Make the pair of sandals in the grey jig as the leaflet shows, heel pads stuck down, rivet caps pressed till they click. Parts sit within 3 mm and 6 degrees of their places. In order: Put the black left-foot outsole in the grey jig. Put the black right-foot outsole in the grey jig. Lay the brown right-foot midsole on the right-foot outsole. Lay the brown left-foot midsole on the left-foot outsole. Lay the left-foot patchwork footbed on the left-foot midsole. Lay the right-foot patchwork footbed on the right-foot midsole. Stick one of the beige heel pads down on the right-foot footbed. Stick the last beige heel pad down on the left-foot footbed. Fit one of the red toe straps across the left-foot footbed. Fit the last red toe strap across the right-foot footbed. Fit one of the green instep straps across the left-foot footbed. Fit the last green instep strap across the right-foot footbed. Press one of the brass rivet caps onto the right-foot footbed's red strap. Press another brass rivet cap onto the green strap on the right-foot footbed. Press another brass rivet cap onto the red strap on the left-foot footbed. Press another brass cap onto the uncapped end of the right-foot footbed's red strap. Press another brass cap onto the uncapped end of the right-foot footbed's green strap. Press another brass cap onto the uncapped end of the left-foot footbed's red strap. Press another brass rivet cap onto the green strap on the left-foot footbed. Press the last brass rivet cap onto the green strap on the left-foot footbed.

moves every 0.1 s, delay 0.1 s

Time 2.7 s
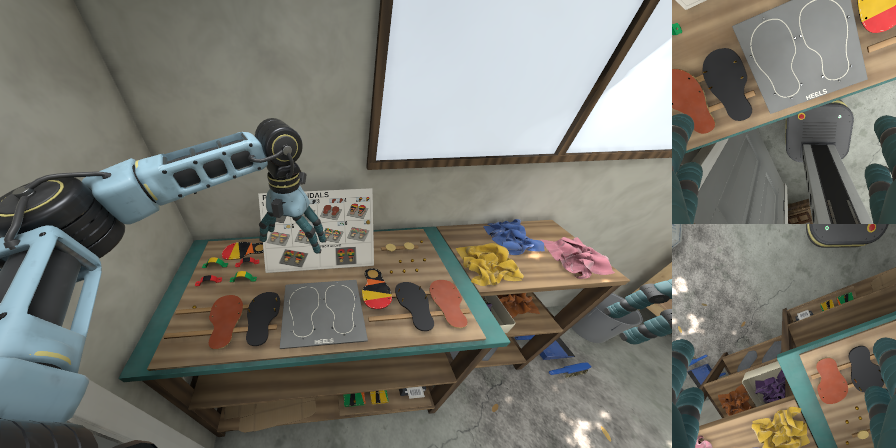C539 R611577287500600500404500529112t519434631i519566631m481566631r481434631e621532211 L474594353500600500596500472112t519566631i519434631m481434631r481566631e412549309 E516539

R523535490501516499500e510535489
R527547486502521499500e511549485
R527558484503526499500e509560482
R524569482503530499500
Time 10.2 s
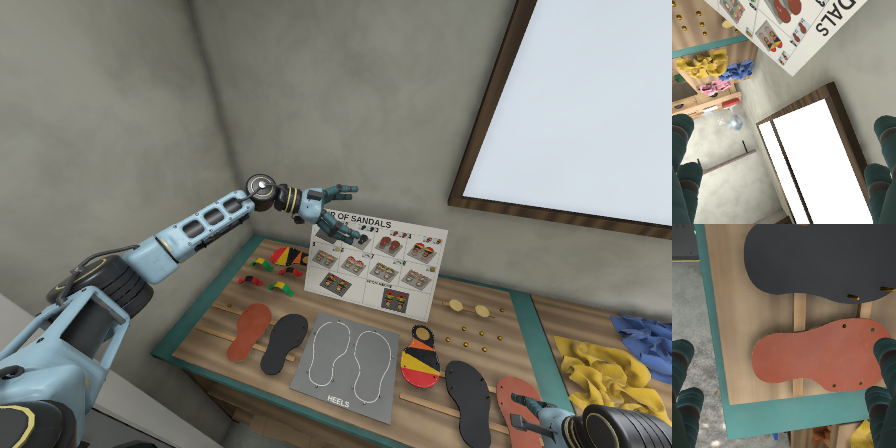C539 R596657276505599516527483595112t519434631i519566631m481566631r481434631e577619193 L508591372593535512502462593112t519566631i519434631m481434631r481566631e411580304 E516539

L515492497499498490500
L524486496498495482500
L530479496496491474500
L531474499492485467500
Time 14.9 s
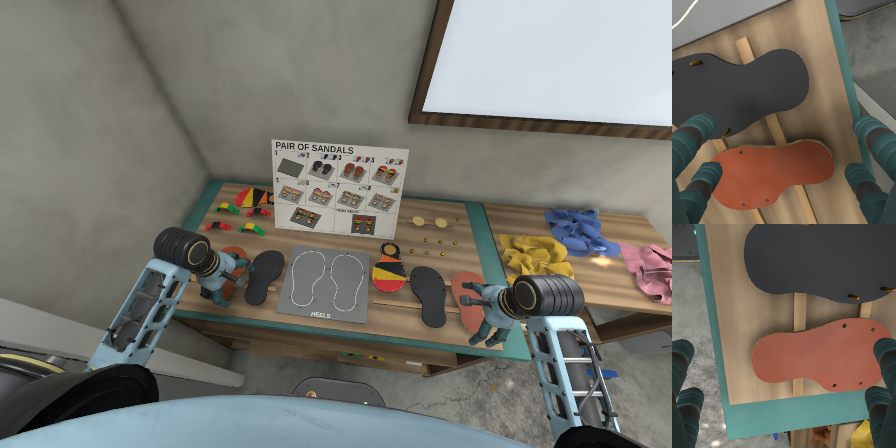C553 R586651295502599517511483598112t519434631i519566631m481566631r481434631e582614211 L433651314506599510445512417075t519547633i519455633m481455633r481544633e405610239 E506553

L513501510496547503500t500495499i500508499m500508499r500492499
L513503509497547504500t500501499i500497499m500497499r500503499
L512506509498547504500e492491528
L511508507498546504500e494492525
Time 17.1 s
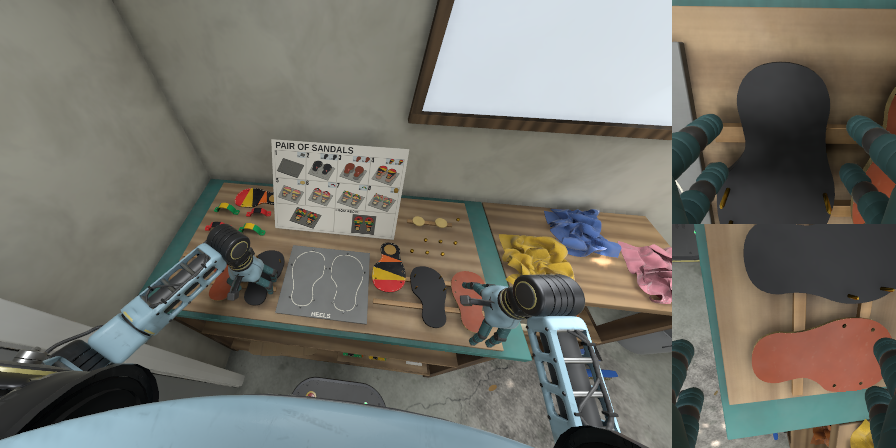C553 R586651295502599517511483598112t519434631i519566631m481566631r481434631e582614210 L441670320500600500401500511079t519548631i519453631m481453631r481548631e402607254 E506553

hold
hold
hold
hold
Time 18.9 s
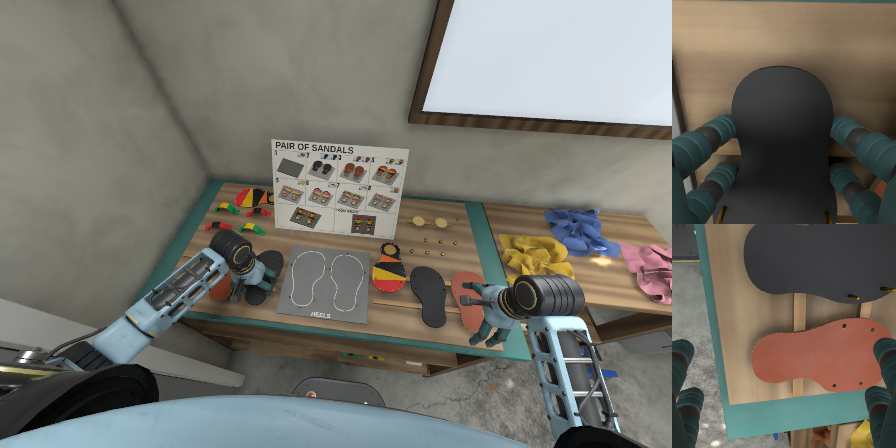C553 R586651295502599517511483598112t519434631i519566631m481566631r481434631e582614210 L441672320501600501401500511055t519535630i519464631m481459631r481539631e402607254 E506553

L500494499i500514498
L501490499
L503486499
L510484499
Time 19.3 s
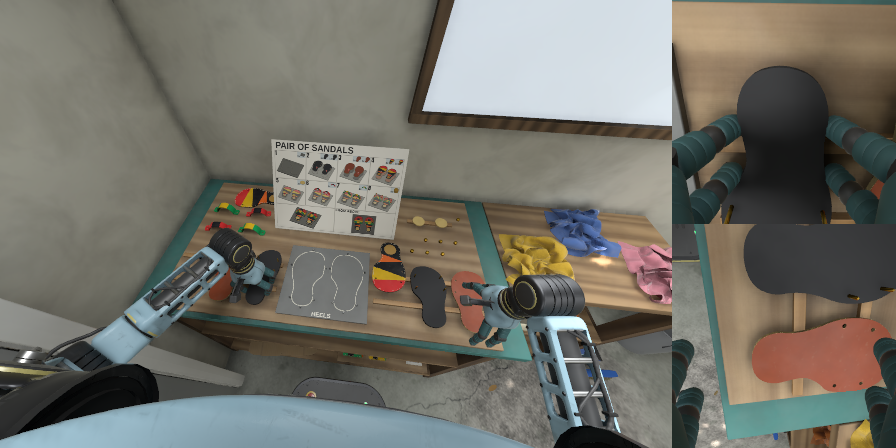C553 R586651295502599517511483598112t519434631i519566631m481566631r481434631e582614210 L441671320501600501401500511049t519532630i519467631m481463631r481536631e402607254 E506553

L518484499501499500500
L531486499501498500500
L543489498501497500500m500508499
L555493498501497500500
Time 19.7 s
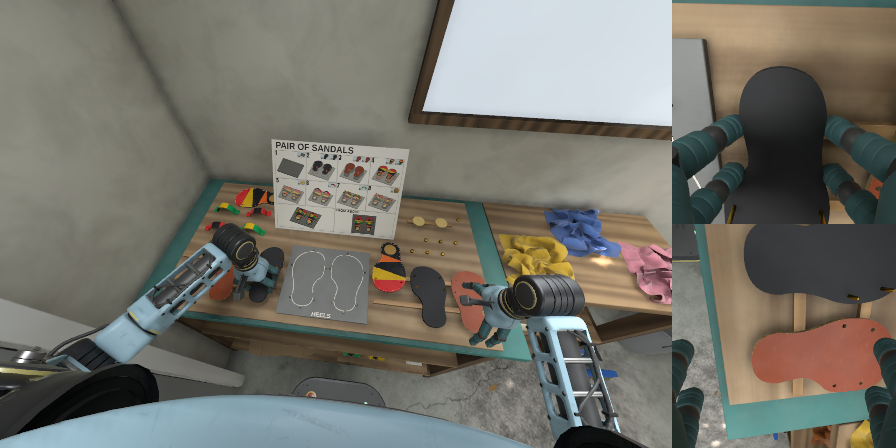C553 R586651295502599517511483598112t519434631i519566631m481566631r481434631e583614210 L447666320500600501401500510047t519531630i519468631m481465631r481534631e405609257 E506553

L561497498502497500500e539517512
L560500498502497499500e540515511
L553502498502497499500m500508499e537512509
L538505498502498499500
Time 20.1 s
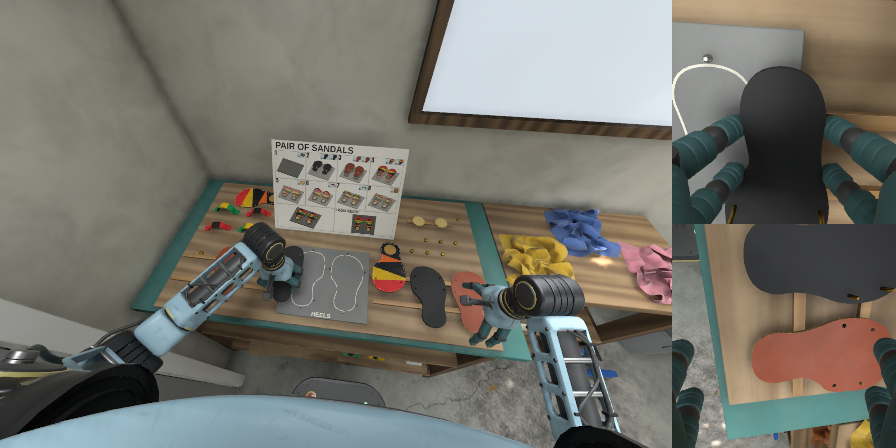C553 R586651295502599517511483598112t519434631i519566631m481566631r481434631e582614210 L465665320500600503400500506046t519531630i519468631m481465631r481534631e417614260 E506553

L523507499
L511507499r500490499
hold
hold
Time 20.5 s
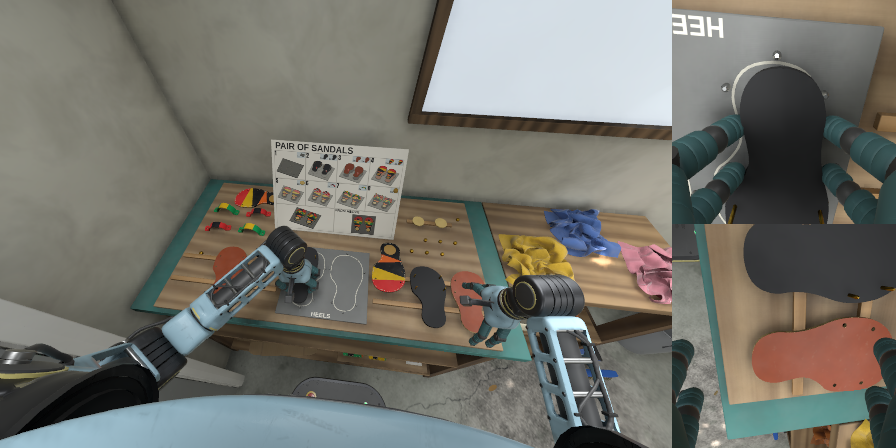C553 R586652295502599517511483598112t519434631i519566631m481566631r481434631e582614210 L473668320500600504400500505046t519531630i519469631m481465631r481534631e421615261 E506553

hold
hold
L501500499499501499500
L502501500498502499500
L502503500498502498500
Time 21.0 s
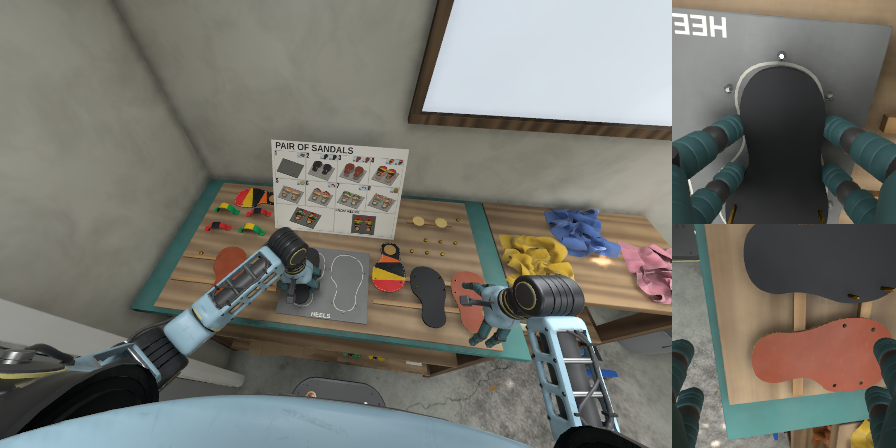C553 R586652295502599517511483598112t519434631i519566631m481566631r481434631e582614210 L474668320501600504400501505046t519531630i519469631m481465631r481534631e422615261 E506553

L502505500498502499500
L501507499
L500508499
hold
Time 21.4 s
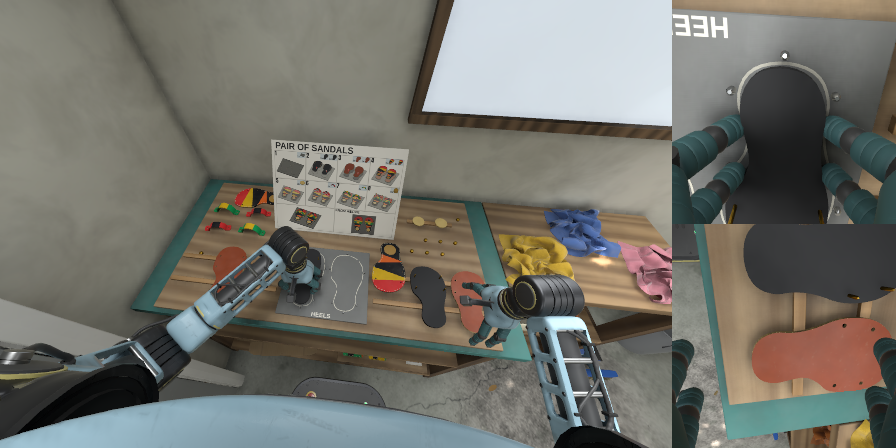C553 R586652295502599517511483598112t519434631i519566631m481566631r481434631e582614210 L475670320502600501400502508046t519531630i519469631m481465631r481534631e423615262 E506553

L499503499
hold
hold
hold
hold
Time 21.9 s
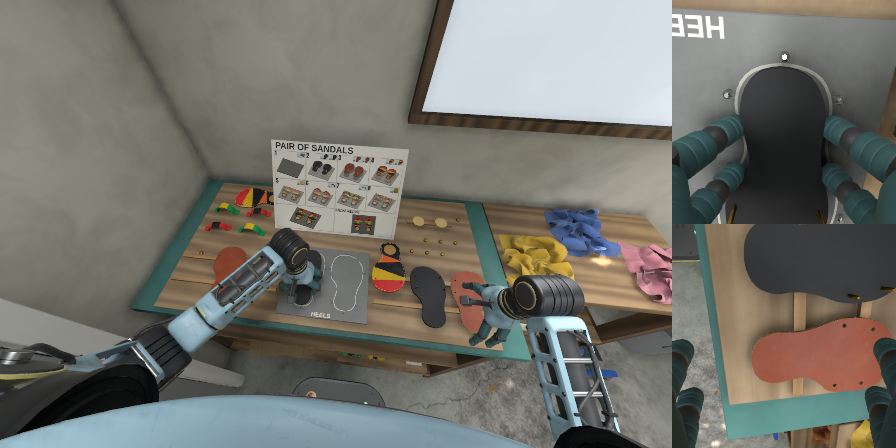C553 R586652295502599517511483598112t519434631i519566631m481566631r481434631e582614210 L474671320502600501400502508046t519531630i519469631m481465631r481534631e423615262 E506553

Lt500498500i500505500m500504500r500495500
Lt500501500i500499500m500501500r500501500
Lt500502500i500498500m500498500r500502500
Lt500504500i500496500m500496500r500504500
Lt500511500i500490500m500490500r500510500
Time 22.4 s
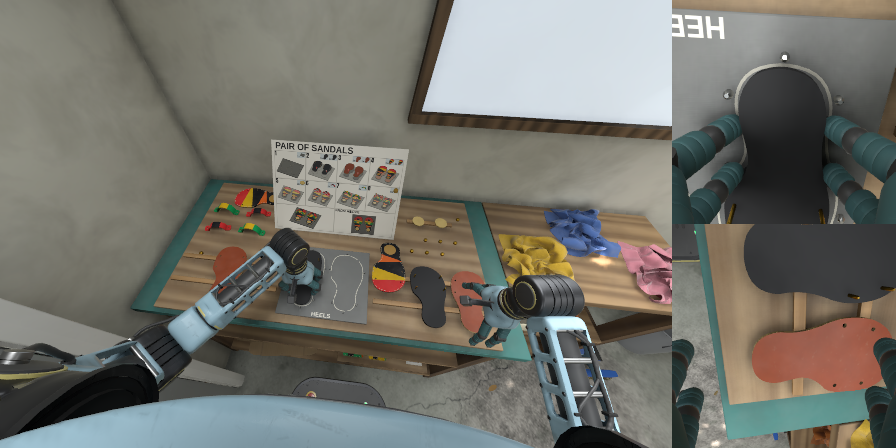C553 R586652295502599517511483598112t519434631i519566631m481566631r481434631e582614210 L474671320502600501400502508052t519533630i519466631m481462631r481536631e423615262 E506553

Lt500513501i500487500m500487500r500513500
Lt500509501i500491500m500493500r500513500
Lt500504500m500499499
Lt500502500i500499500r500500499
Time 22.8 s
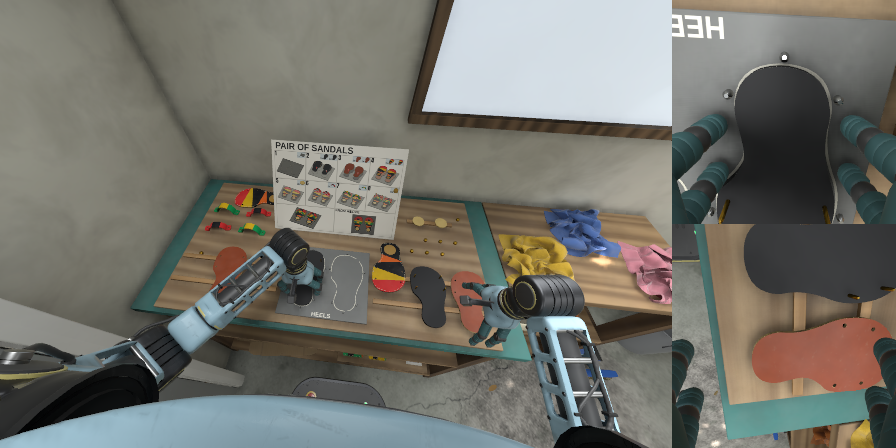C553 R586652295502599517511483598112t519434631i519566631m481566631r481434631e582614210 L474671320502600501400502508073t519544631i519455631m481453631r481549631e423615262 E506553

Lm500502500r500496500
hold
Lt500501500
hold
hold
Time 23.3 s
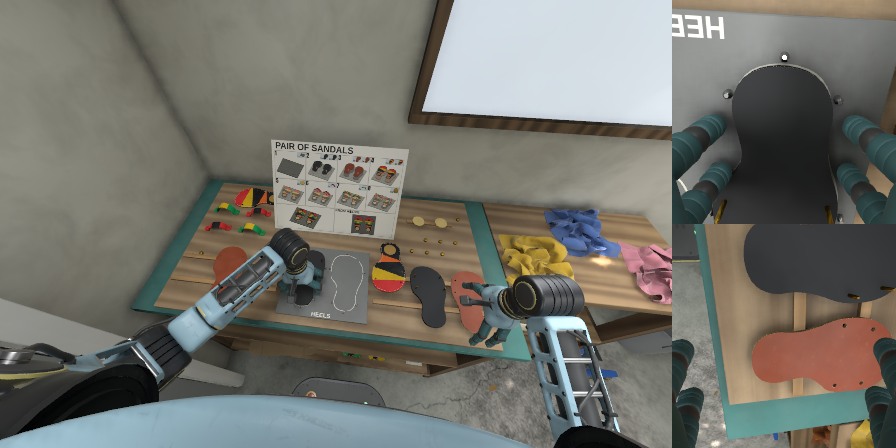C553 R586652295502599517511483598112t519434631i519566631m481566631r481434631e582614210 L474671320502600501400502508075t519546631i519455631m481455631r481545631e423615262 E506553

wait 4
R498498500500496500500t500512500i500488500m500488500r500512500 L499496500
R496497501499491500500 L499489499
R492496503498482500500t500511500i500489500m500489500r500511500 L497479499500498499500t500499500
R489496505497475500500t500509499i500490499m500490499r500510499 L494469498500495499500
R487496506497468500500t500508501i500488502m500488502r500512502 L485460497500486498500
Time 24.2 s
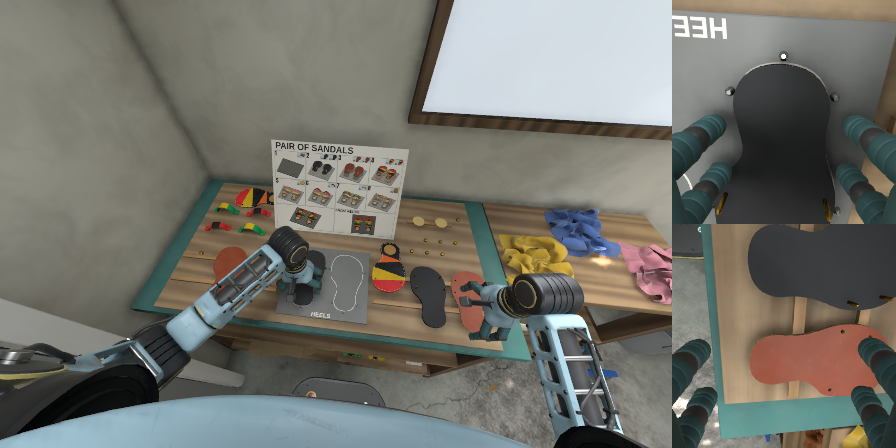C553 R584651295500599516499484599091t519447631i519554632m481554632r481446632e585613212 L474667320502600501400502506075t519546631i519455631m481455631r481545631e421615262 E506553

R485497507496463499500t500503500i500497500m500497500r500503500 L474455494500475497500
R484498508496460499500t500509500i500487500m500487500r500513500 L463460492500465496500
R483498508496458499500t500519499i500472497m500472497r500528497 L456470491500459496500e486502471
R483499508496458498500t500504500i500495500m500495500r500505500 L452481490500456496500e489503465
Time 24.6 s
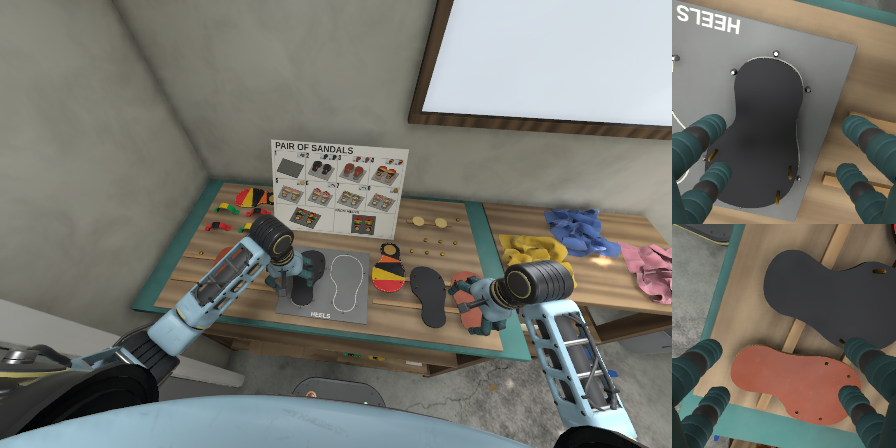C553 R580650298496599510460489591070t519456632i519543632m481543632r481457632e593611218 L466654318506600503402506480074t519545631i519455631m481455631r481545631e416614256 E506553

R483500509497457498500t500492500i500510499m500510499r500490499 L451489490501454496500
R483501509497458498500 L451494490501453497500
R483503509497458497500 L451498490502453497500
R483507508498458497500 L451500489503453497500
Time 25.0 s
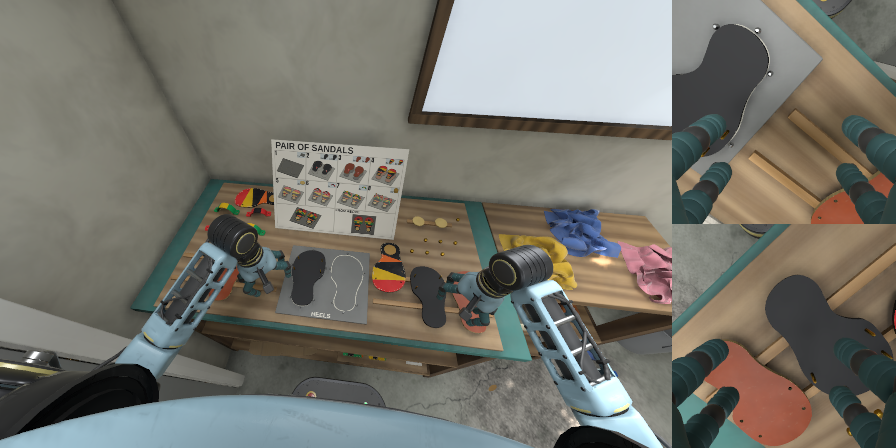C553 R574650301495600504423494563075t519453632i519545631m481545631r481455631e598608227 L451650316509599507424511436074t519545631i519455631m481455631r481545631e414615244 E506553

R483511508498459496500e504496522 L451501489503453498500
R485519507499463497500e501499518 L454502490503456499500
R487525506499469497500i500501500m500501500r500499500e498501514 L459503491503460499500
R492526503500479498500 L468504493503469500500
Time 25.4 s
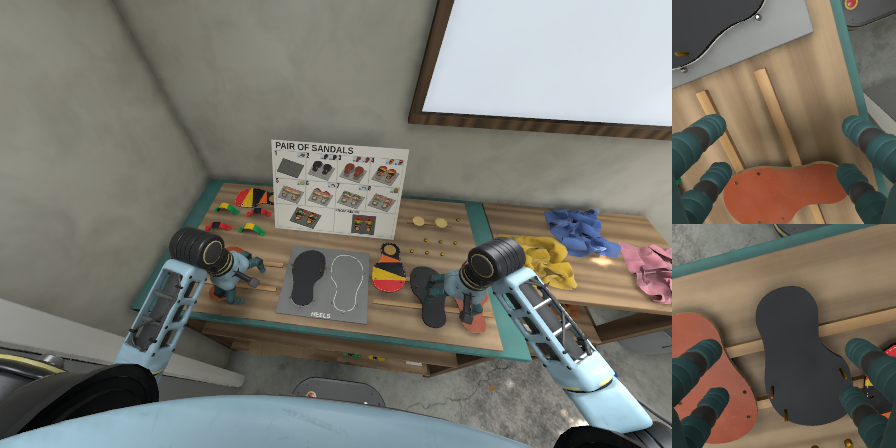C553 R569655303499600500403499524079t519452632i519547631m481547631r481453631e599607233 L437651313506599514464515408074t519545631i519455631m481455631r481545631e416615232 E506553

R495522501 L477504494502477500500
R498514500 L486503496501486501500
hold
hold
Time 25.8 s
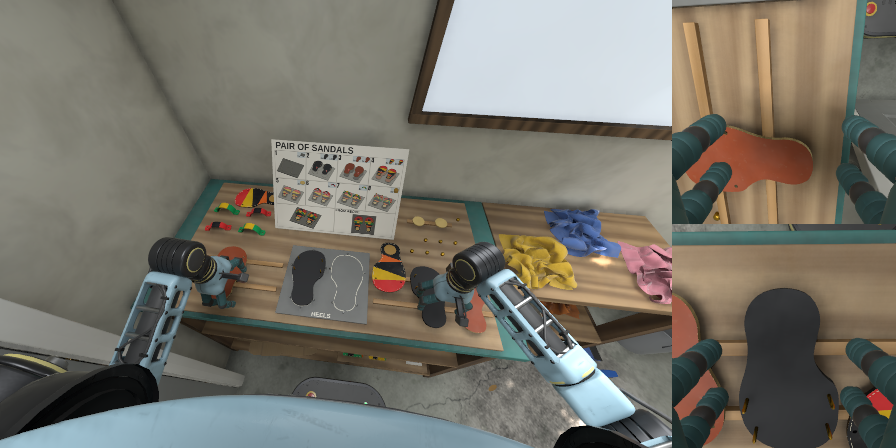C553 R568661304500600500401500511079t519452632i519548631m481548631r481452631e598608234 L429652312503598517488517402074t519545631i519455631m481455631r481545631e418615228 E506553

hold
hold
hold
R501505500
R501511500
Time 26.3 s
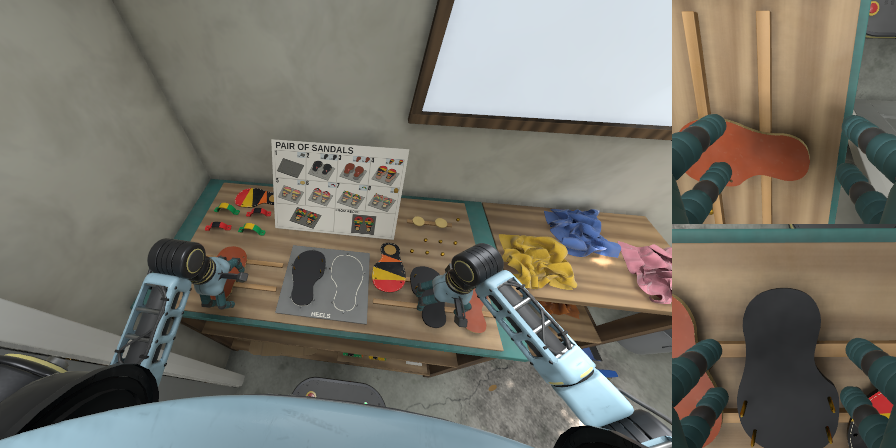C553 R568662304500600500401500511079t519452632i519548631m481548631r481452631e598608234 L429652312502598517489517402074t519545631i519455631m481455631r481545631e418615228 E506553

R501518501
R501522501500499500500
R501521500
R501517500
